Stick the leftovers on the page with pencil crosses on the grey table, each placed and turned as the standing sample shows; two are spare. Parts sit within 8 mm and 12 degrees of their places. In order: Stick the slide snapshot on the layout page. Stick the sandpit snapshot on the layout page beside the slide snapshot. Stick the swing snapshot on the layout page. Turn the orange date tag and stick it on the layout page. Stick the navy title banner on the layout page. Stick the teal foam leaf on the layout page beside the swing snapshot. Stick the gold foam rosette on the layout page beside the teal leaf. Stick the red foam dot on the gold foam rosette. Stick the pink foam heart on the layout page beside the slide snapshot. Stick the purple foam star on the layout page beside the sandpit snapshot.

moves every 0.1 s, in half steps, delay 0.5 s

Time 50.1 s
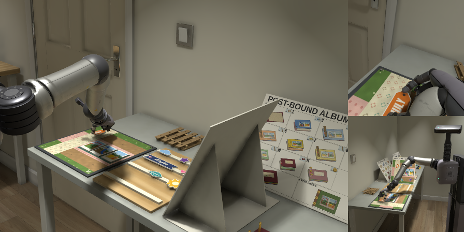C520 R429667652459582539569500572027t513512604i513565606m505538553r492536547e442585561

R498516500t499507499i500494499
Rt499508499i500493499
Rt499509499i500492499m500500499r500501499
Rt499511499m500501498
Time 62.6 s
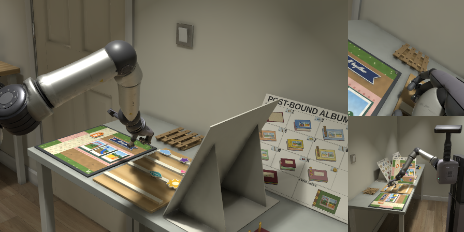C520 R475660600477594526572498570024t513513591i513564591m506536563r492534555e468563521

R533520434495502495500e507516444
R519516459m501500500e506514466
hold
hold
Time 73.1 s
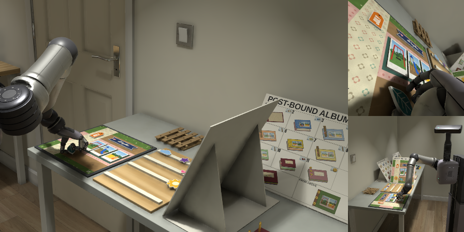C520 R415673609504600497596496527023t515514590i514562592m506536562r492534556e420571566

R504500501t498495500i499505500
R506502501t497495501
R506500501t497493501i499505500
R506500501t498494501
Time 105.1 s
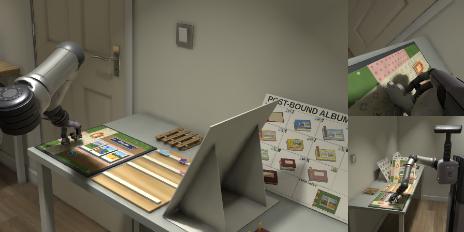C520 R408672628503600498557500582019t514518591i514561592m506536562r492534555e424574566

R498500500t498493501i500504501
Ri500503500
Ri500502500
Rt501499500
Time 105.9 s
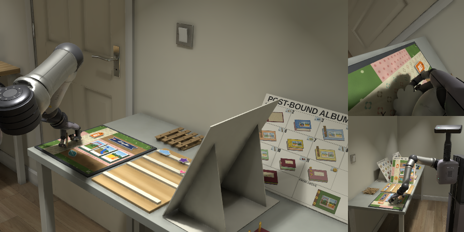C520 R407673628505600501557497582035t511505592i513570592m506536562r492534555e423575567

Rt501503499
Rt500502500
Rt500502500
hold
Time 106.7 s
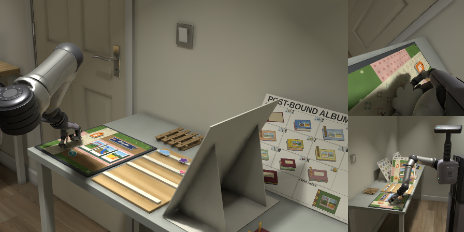C520 R407673628505600501557497582033t513508591i513570592m506536562r492534555e423575567

R504482503505504507500t502497503
R507480505512510514500t501495504i500504504
R513478508517512521500t498495505i500503504
R515480509519514521500t498496504
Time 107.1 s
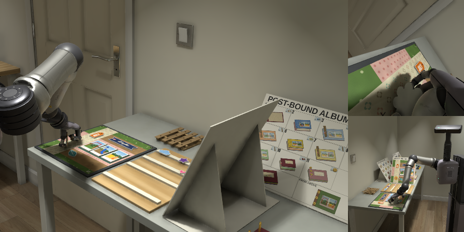C520 R407673628505600501557497582032t513509591i513570592m506536562r492534555e423575567

R518484511521514522500t497495505i500503504
R518488511521516522500t498497503i500503504
R520492513521514522500t499496504i500504505
R520492513521514522500
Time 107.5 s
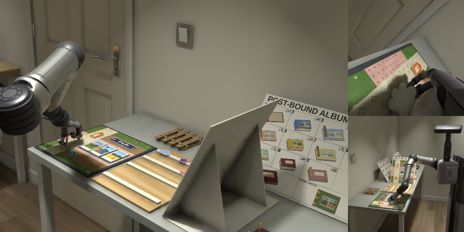C520 R408670630499600506561496579039t514504595i513575596m506536562r492534555e426573566

R522494514521514520500t499496503i500503504
R522496514521516520500t501498502
R522498514523514518500t500496501i500504501
R522498514523514518500t504499500i500502500
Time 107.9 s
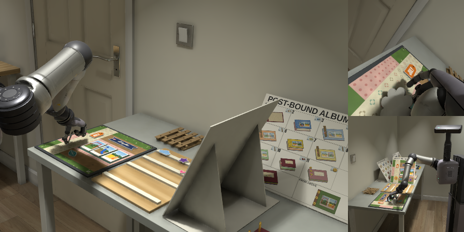C520 R411668632487597518568495573046t511499600i513579601m506536562r492534555e432573563

R520500511523514518500t505496500i500504499
R521500509523514518500t504499500i500502500
R519500509524514516500t503497500i500504499
R517500507526514516500
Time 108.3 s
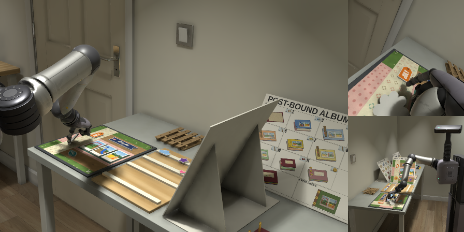C520 R414667635478592531574495567051t511496603i512583605m506536562r492534555e438576562

R513500504526514514500
R510500502524514514500t499500500
R506498499519510509500t499500500
R502500498
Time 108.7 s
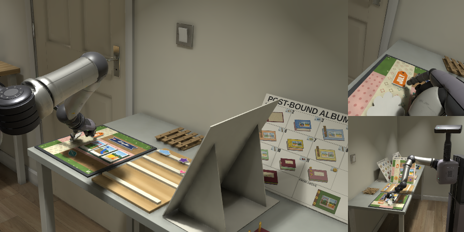C520 R418667637472585545580494560056t516493604i512587604m506536562r492534555e444581559

hold
hold
R498498500500500500500
hold
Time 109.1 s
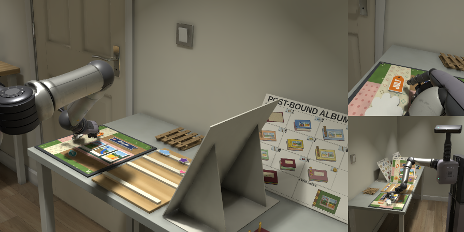C520 R420667638470575558585493553057t516492604i512587604m506536562r492534555e448586558

Rt500500499
hold
hold
Rt502500500
Rt502501500
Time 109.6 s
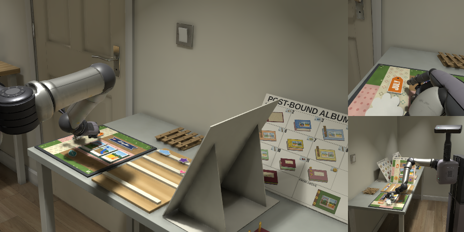C520 R420667639470574560585493552058t516492603i512587604m506536562r492534555e448587557

Rt502502501
Rt500503501
Rt500501500
Rt498501500
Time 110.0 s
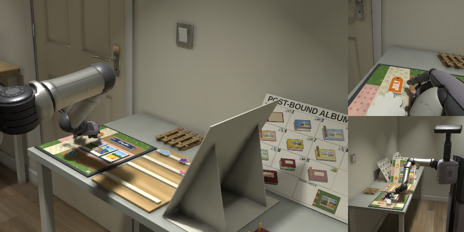C520 R420667639470574560585493552057t516492603i512587604m506536562r492534555e448587557

hold
hold
hold
Rt499500500
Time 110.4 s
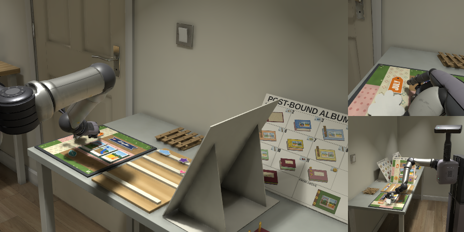C520 R420667639470574560585493552055t517494604i512587604m506536562r492534555e448587557

hold
hold
hold
hold
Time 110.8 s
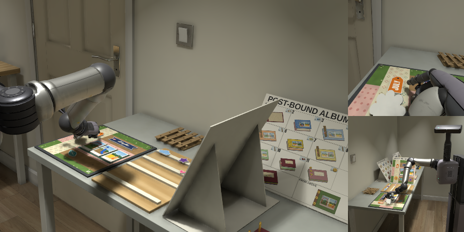C520 R420667639470574560585493552055t516495603i512587604m506536562r492534555e448587557

hold
hold
hold
Rt499500500
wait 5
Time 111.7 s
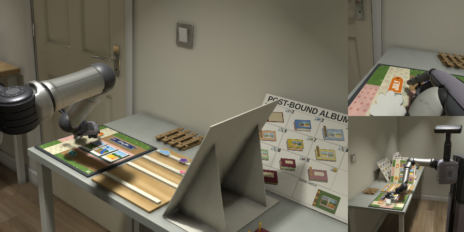C520 R420667639470574560585493552055t515495603i512587604m506536562r492534555e448587557

hold
hold
hold
hold
hold
Rt501500500
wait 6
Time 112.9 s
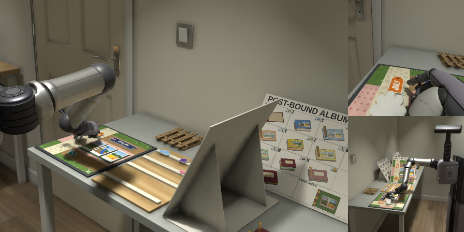C520 R420667639470574560585493552055t515495603i512587604m506536562r492534555e448587557

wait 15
R500502502
R501508504
R503510507
R505512507
R505510507
R503508505
hold
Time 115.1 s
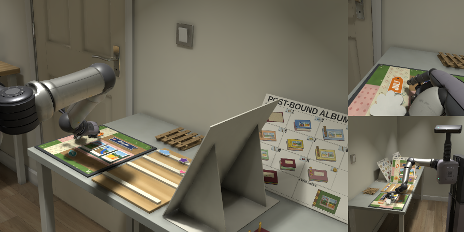C520 R420667639470574560585493552055t515495603i512587604m506536562r492534555e448587558

R500502500
hold
hold
hold
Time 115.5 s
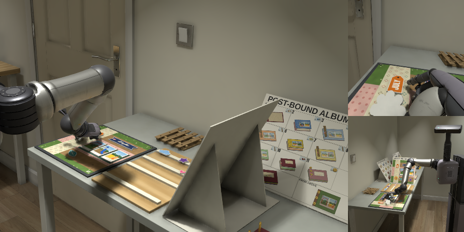C520 R421669640470574560585493552055t515495603i512587604m506536562r492534555e448589558

Rt499500500
hold
hold
hold
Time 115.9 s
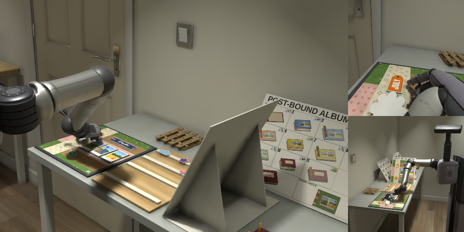C520 R422669640470574560585493552054t516495603i512587604m506536562r492534555e448589558

hold
hold
hold
hold
hold
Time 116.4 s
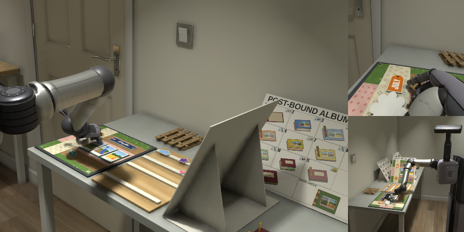C520 R422670640470574560585493552054t516495603i512587604m506536562r492534555e448589558

hold
Rt498500499
hold
Rt498500500
hold
Rt499500500
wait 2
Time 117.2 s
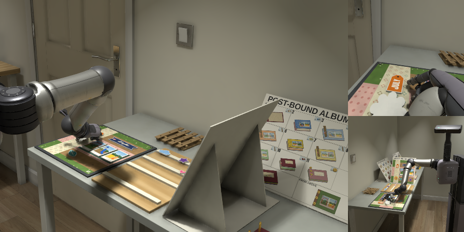C520 R422669640470574560585493552054t515495603i512587604m506536562r492534555e448589558

hold
hold
hold
hold
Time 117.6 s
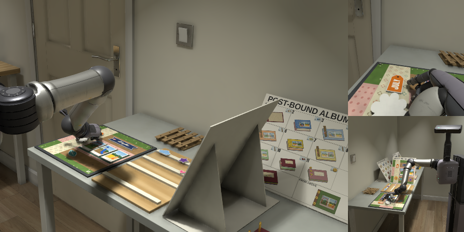C520 R422669640469574560585493552055t515495603i512587604m506536562r492534555e448589558

hold
hold
hold
hold
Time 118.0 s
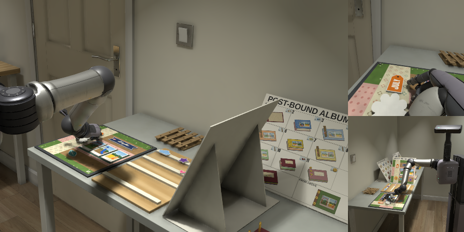C520 R422669640469574560585493552055t515495603i512587604m506536562r492534555e448589558

hold
hold
hold
hold
hold
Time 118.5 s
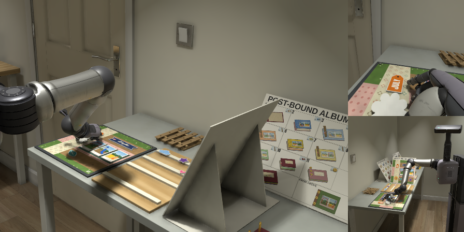C520 R422669640469574560585493552055t515495603i512587604m506536562r492534555e448589558

hold
hold
hold
hold
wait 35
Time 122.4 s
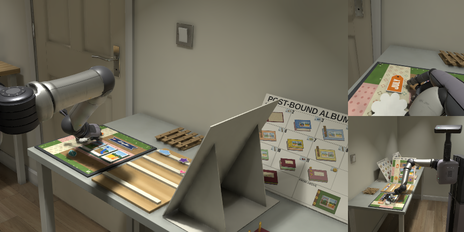C520 R422669640469574560585493552055t515495603i512587604m506536562r492534555e448589558

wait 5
Rt500500501
hold
hold
Rt499500500
hold
Rt499499499
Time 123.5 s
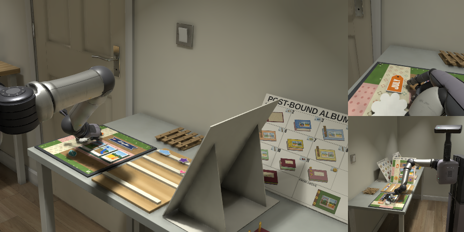C520 R422669640470574560585493552055t515495603i512587604m506536562r492534555e448589558

hold
hold
hold
Rt499500500
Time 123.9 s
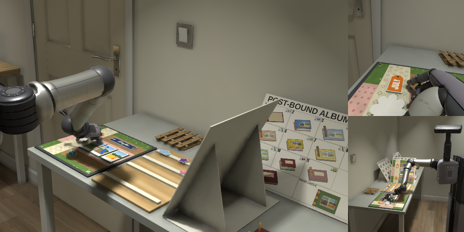C520 R422669640470574560585493552054t515495604i512587604m506536562r492534555e448589558

hold
hold
hold
hold
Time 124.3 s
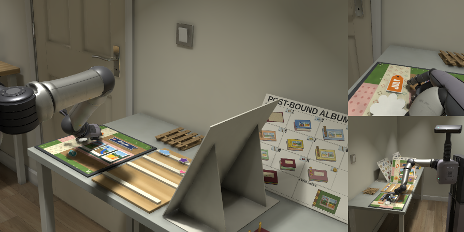C520 R422670640470574560585493552055t515494603i512587604m506536562r492534555e448589558

hold
hold
hold
hold
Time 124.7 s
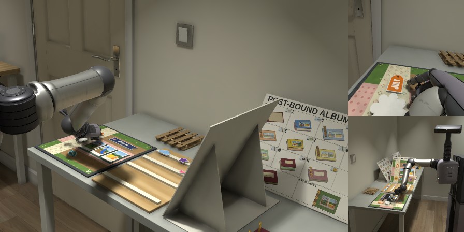C520 R422670640470574560585493552055t515494603i512587604m506536562r492534555e448589558

hold
Rt498500500
hold
hold
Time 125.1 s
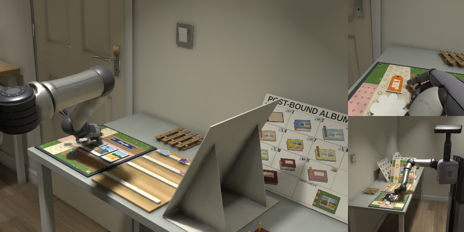C520 R422669640470574560585493552055t515494603i512587604m506536562r492534555e448589558

R498500500
R500502502
R501504504
R503504507
R505504509
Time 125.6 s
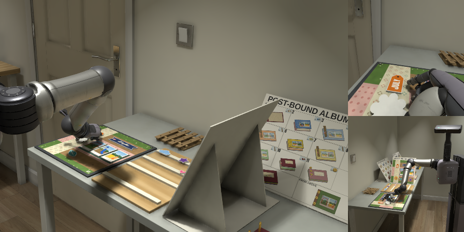C520 R422669640470574560585493552055t515494603i512587604m506536562r492534555e448589558

R507504509
R505504507
R503502505t497501500
R502502502
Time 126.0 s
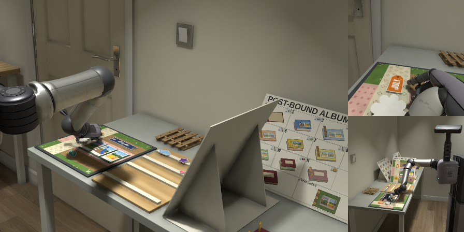C520 R422670641469574560585493552055t515494603i512587604m506536562r492534555e448589558

Rt496502500
hold
Rt495502500
hold
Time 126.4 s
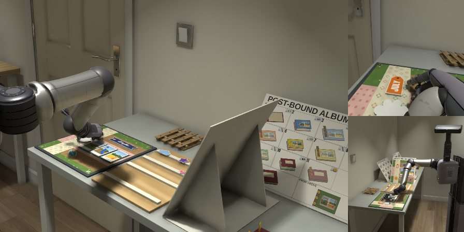C520 R423670642469574560585493552056t516493603i512587604m506536562r492534555e447590558

hold
hold
Rt494502500
hold
hold
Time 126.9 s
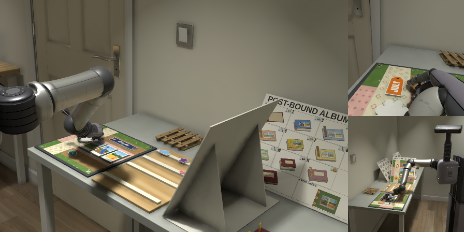C520 R423670642469574560585494552056t516493603i512587604m506536562r492534555e447590558

hold
Rt493502500
hold
hold
hold
Rt493502500
hold
Rt492502500
hold
hold
hold
hold
Rt492502499
hold
Rt491502499
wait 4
Rt491502500
hold
hold
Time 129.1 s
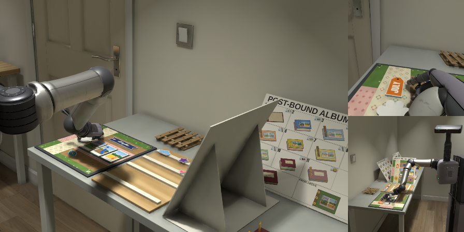C520 R423669642469574560585494552056t514494603i512587604m506536562r492534555e447590558

hold
hold
Rt491502499
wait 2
R496504497
R495502495
R493498493t491502500
R493496493
R495492495t493500500
R494490497t497499500
R496488499t501498500
Rt504496500
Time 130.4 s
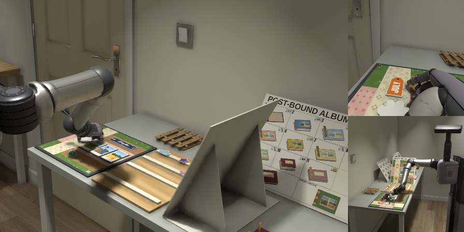C520 R423669642469574560585494552054t512495603i512587604m506536562r492534555e447589558

Rt505495500
Rt505496500
hold
hold
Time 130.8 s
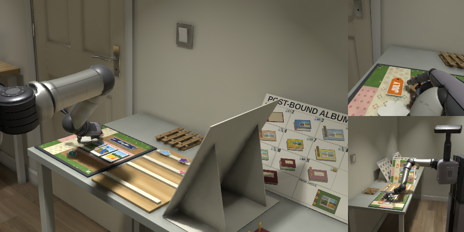C520 R422668641470574560585493552054t506495603i512587604m506536562r492534555e448588558

hold
hold
hold
hold
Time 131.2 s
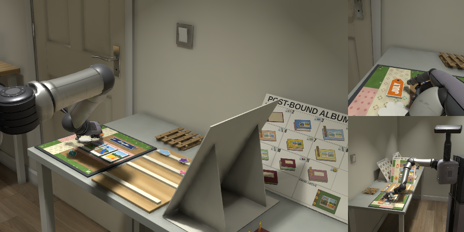C520 R422668641470574560585493552059t513490603i512587604m506536562r492534555e448588558

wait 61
R506488499496502499500
R516478503490506496500
R524476504479514492500
R527482507470520487500
R529488507464524484500
R529492507462524484500e458484523
R529496507460524485500
R527500507460524485500
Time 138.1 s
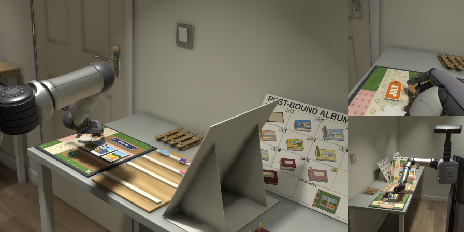C520 R424665642473577557587494549059t513490603i512587604m506536562r492534555e447584558

R527502507460524485500
R527504507462526486500
R527504508462526486500
R525506506464524486500
